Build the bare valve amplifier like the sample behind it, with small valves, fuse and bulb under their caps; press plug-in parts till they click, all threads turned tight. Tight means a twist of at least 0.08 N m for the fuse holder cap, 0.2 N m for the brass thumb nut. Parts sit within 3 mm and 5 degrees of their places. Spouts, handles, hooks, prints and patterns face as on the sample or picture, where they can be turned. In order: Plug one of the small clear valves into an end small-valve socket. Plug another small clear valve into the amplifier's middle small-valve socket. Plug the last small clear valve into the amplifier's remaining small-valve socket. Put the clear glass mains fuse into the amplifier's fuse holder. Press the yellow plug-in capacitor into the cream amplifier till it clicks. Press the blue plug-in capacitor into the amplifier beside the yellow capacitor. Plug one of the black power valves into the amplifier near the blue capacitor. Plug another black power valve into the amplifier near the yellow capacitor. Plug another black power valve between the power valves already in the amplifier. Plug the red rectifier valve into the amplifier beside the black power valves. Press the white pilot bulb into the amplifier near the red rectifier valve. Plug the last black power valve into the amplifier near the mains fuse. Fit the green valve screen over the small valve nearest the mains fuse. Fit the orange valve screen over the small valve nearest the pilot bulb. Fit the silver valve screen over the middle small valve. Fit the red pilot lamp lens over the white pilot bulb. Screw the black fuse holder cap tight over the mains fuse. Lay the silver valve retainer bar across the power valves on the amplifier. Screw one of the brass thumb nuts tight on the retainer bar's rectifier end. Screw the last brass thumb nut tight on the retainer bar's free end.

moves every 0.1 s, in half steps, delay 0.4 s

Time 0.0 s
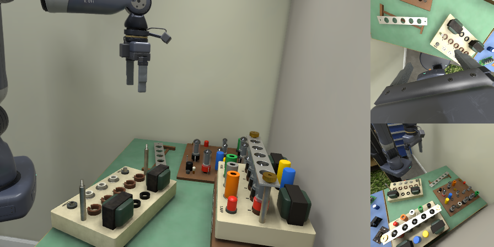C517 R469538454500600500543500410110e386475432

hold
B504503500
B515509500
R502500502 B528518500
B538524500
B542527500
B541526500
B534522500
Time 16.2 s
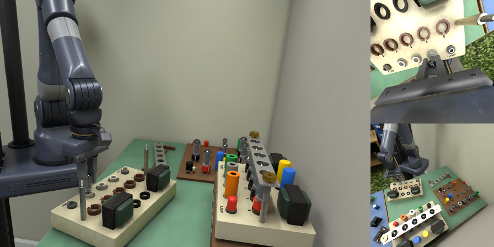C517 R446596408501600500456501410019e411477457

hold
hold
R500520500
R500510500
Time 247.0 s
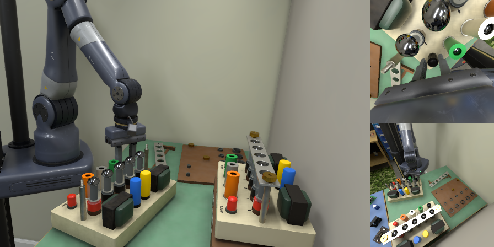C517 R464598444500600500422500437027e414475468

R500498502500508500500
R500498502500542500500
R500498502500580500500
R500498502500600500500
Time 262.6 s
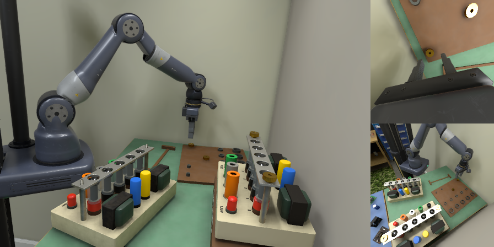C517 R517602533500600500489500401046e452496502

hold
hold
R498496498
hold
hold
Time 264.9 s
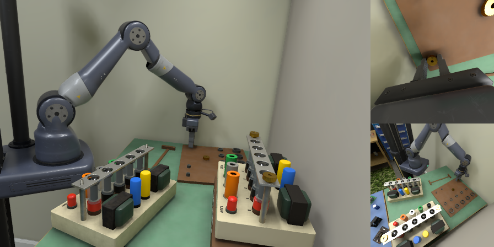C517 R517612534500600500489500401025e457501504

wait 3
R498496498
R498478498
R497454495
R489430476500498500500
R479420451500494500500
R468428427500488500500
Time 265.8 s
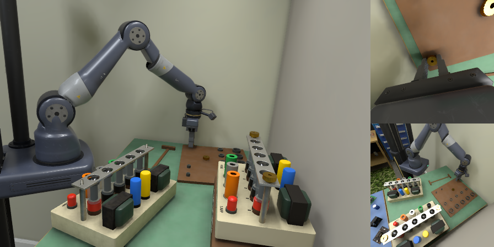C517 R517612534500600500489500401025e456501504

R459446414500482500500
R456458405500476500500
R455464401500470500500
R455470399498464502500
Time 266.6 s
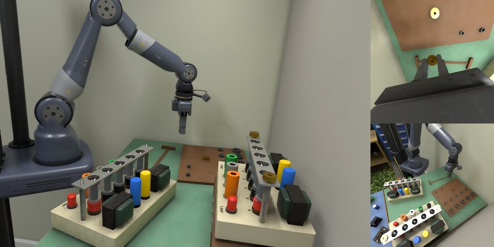C517 R505588506500600501512501401025e437483488

R455476399500460502500
R455476399500458500500
R455474399498458500500
R457474401498460500500
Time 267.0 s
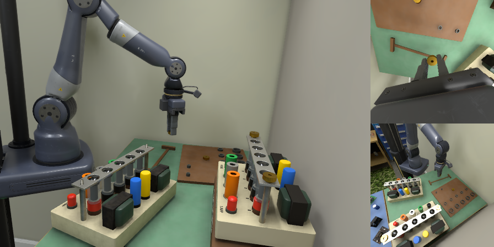C517 R495582484500600500542500409025e425478479

R457476401498460502500
R457476401498460502500
R457474399498458500500
R458474397498458500500
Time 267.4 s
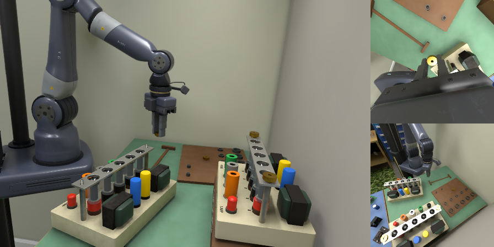C517 R485577462500600501568500426025e414475474

R458474397498460502500
R460474398498460502500
R460474398500458500500
R457474399500458500500
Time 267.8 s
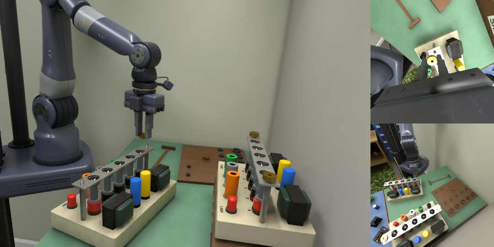C517 R476571440500600501587500450025e407474472

R458476397498460502500
R458484397498466502500
R458492395498470502500
R457510399498476500500
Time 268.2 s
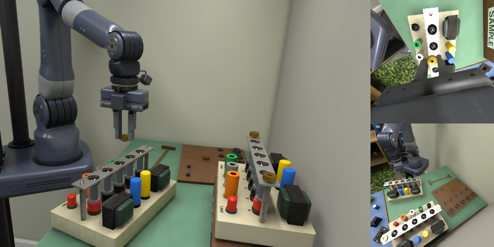C517 R466566418501600501598500479025e406474469

R462530410500482500500
R474548436500490500500
R488554468498496502500
R495534489
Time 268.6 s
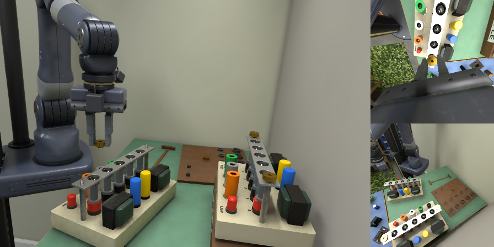C517 R457563396500600500600500504025e408475462

R498512498
hold
R502500500
hold
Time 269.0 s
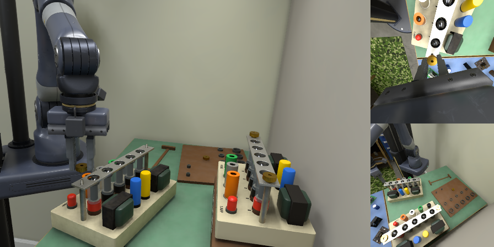C517 R451573384499600500599500511025e412478452

R502508500500500498500
R502516500
R502518500
R502516502
R500514502
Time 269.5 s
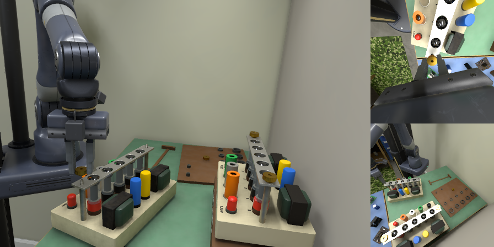C517 R451574384499600500599501511025e413478451

R500512502
hold
hold
R502502502500544500500
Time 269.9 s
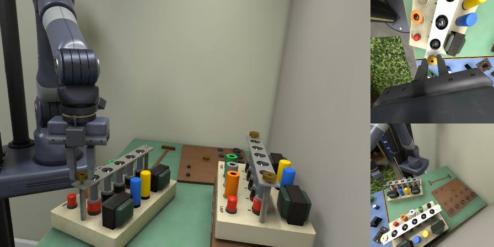C517 R452577384500600500599500511025e413479449

R502504500500590498500
R502504500500606498500
R502502500502608500500
R502502500502608500500
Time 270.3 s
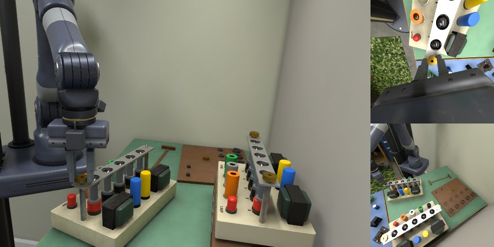C517 R452578384500600500599500511025e413479449

R502502500500608500500
R502502500500608500500
R502502500500610498500
R502502500500610498500
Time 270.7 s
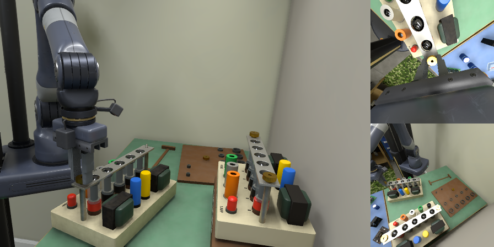C517 R452578384500600500581500442025e414479449

R502502500500610500500
R502502500500608500500
R502502500500608500500
R502502500500608500500
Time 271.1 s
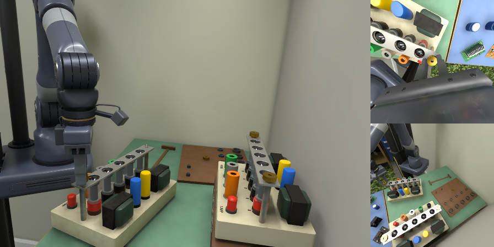C517 R452579384500600500515500401024e413479449

R502502500500608498500
R502502500500610498500
R502502500502608498500
R502502500502608498500
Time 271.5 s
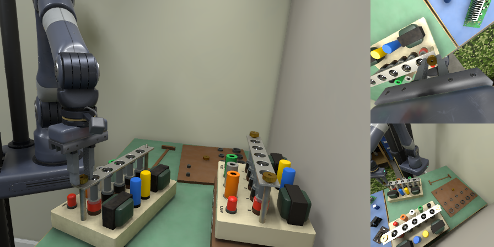C517 R452579384500600500438500421024e414479449

R502502498500608500500
R502502500500608500500
R502502500500608500500
R502502500500608500500
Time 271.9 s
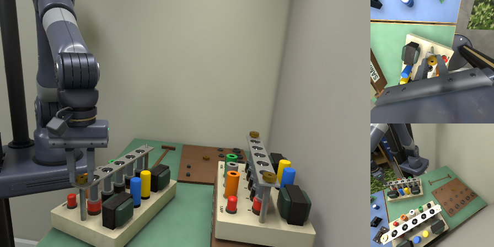C517 R452579384500600500400500491024e413479449

R500502500500608498500
R500502500500608500500
R500502500500608500500
R500502500500608500500
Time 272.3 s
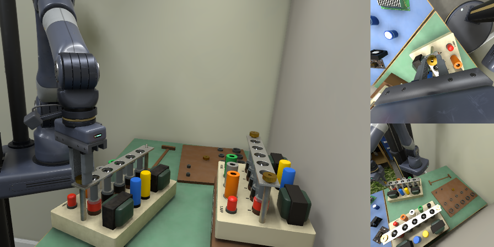C517 R452579384500600500425500566024e414479449

R500502500500608500500
R502502500500608500500
R502502500500600500500
R502502500500562500500
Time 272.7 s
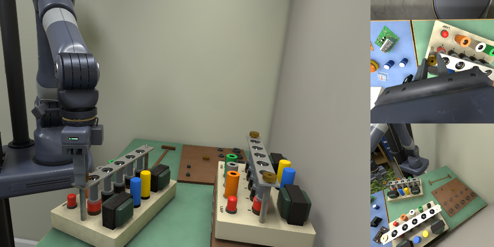C517 R452579384500600500496500600024e413479449

R502502500500522500500
hold
hold
R502502500500502498510
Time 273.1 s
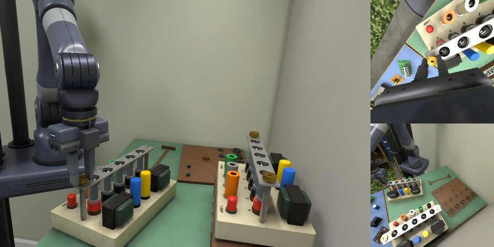C517 R452579384500600500568500573024e414479449

R502502500500502498508
R500502500500500500500
hold
R500498502500492500500
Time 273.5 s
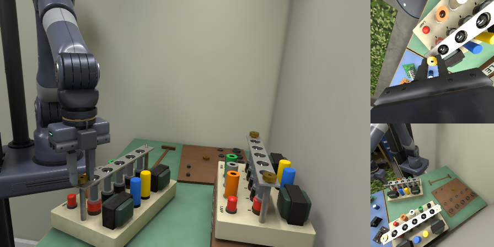C517 R452579384500600500575500567024e414479449

R500498502500456500500
R500498500500418500500
R500498500500400500500
R500498500500396500500
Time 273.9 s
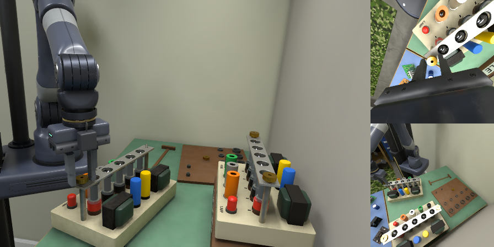C517 R452579384501600500574500567032e414479449

R500498502498396500500
R500500502498398500500
R500500502500398500500
R500500500500398500500
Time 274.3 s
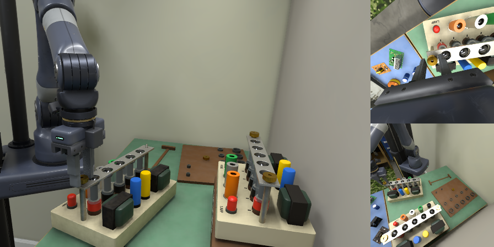C517 R452579384501600501522499597032e414479449

R500500500500398500500
R500500500500396500500
R502500500500396500500
R500498502498396500500
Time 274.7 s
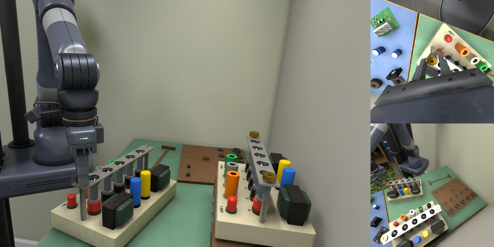C517 R452579384501600500447500585032e414479449

R500498502498398500500
R500500502500396500500
R500500500500396500500
R500500500500398500500
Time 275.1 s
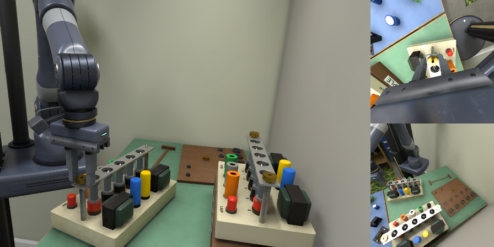C517 R452579384500600500403500522032e414479448

R500498500498396500500
R500500502498396500500
R500500502500394500500
R500500500500398500500
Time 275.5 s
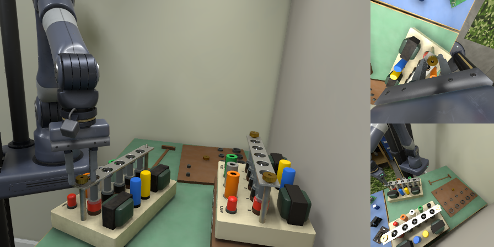C517 R452579384501600500415501447032e414479449

R500498500498398500500
R500498502498396500500
R500500502500396500500
R500500500500398500500
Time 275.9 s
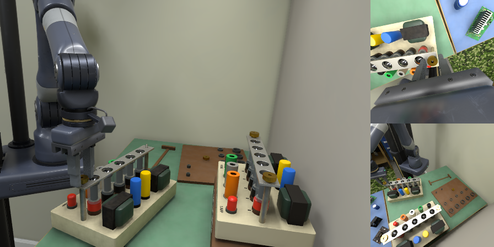C517 R452579384501600501478501402032e414479449

R500500500498398500500
R500500502498396500500
R500498502498396500500
R500498500500396500500
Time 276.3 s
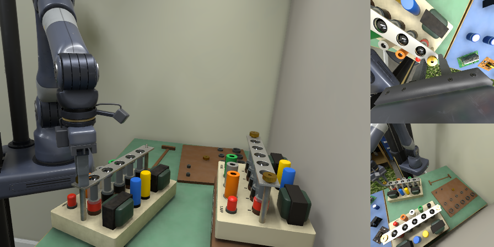C517 R452579384501600501553500415032e414479449

R500500500500396500500
R500500500498402500500
R500500502498438500500
hold
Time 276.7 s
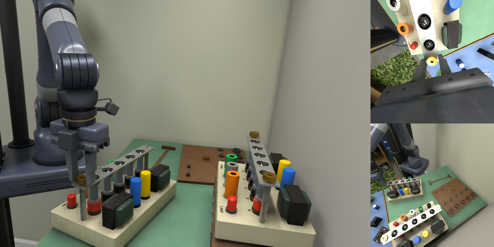C517 R452579384501600500597499477032e413479449

hold
R500498500500500500500
hold
hold
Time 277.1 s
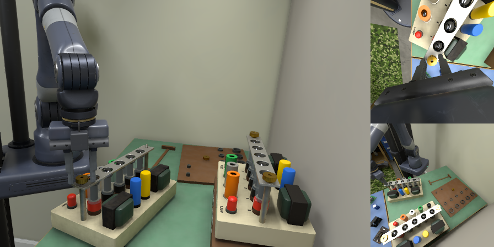C517 R452579384501600500594499533032e414479449

hold
hold
R502500502
R501502504
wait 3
R500498500500500500494
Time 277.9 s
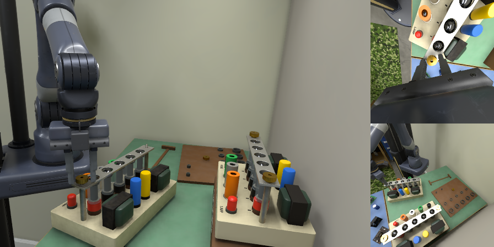C517 R452579384501600500594499533032e414479449

hold
R500500502
R502500502500500500494
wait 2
R504500503500524500500
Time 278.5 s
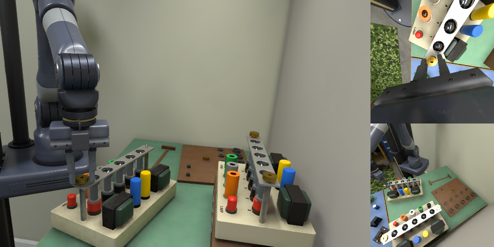C517 R452579384501600500594499533027e414479449

R504500503500566500494
R504500503500594500500
R502500502500602500500
R502500502502604498500
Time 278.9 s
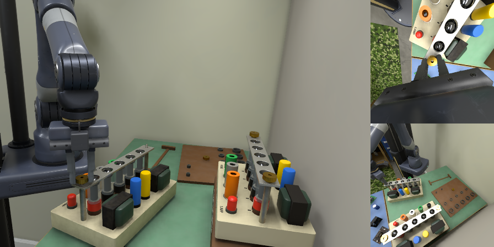C517 R452579384500600500594500533025e414479449

R502500502502604498500
R502500502500604500500
R502500502500606500500
R502500502502604500500
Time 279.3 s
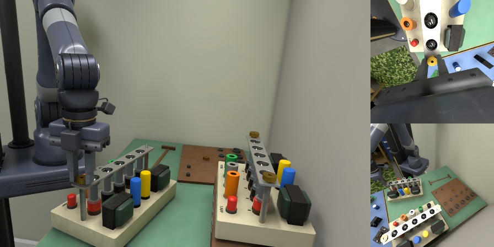C517 R452579384500600500596500473025e414479449

R502500502502606500500
R502500502500604498500
R502500502500604498500
R502500502502606500500
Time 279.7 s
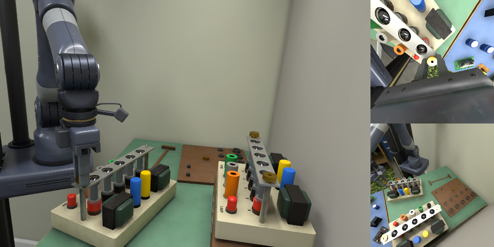C517 R452579384500600500549500413025e414479449

R502500502502604500500
R502500502500604498500
R501500504500604498500
R501500504502604498500
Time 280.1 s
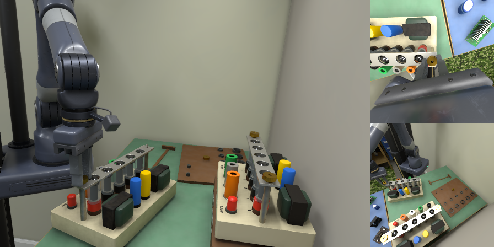C517 R452579384501600500472500404025e413479449

R503500505502602500500
R503500505502602500500
R503500505502604498500
R503500505500604498500
